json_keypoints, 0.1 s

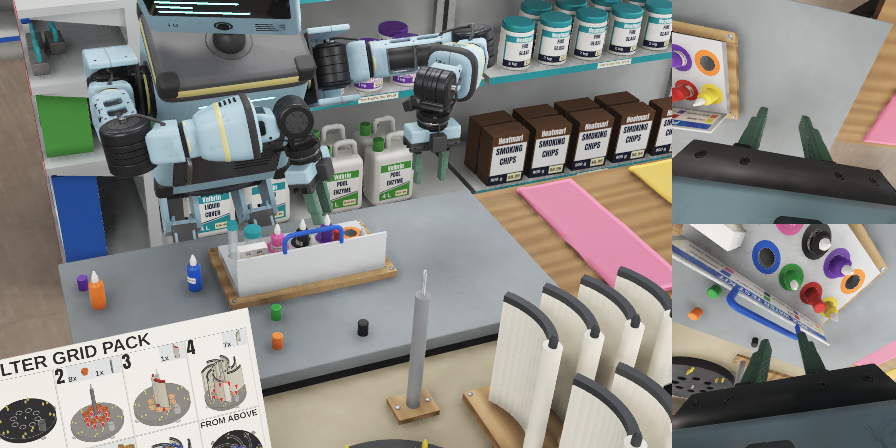R 501 81 177, 19 22 -96, -75 66 0, 37. L 416 355 164, 4 0 -100, 6 100 0, 45. Base. Camera 1914 -424 1142, -78 30 -55, 34 94 2
{"right": {"points": [478.8, 54.8, 292.2, 523.0, 62.4, 177.2, 479.8, 100.2, 177.4]}, "left": {"points": [411.1, 355.2, 284.3, 417.5, 387.8, 164.6, 413.8, 323.2, 164.2]}, "base": [0.0, 0.0, 0.000]}

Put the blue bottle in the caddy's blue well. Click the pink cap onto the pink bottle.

{"right": {"points": [499.8, 8.9, 291.6, 543.8, 11.0, 176.4, 504.4, 52.8, 176.4]}, "left": {"points": [410.1, 300.6, 281.1, 421.8, 331.6, 161.3, 414.7, 267.3, 161.5]}}
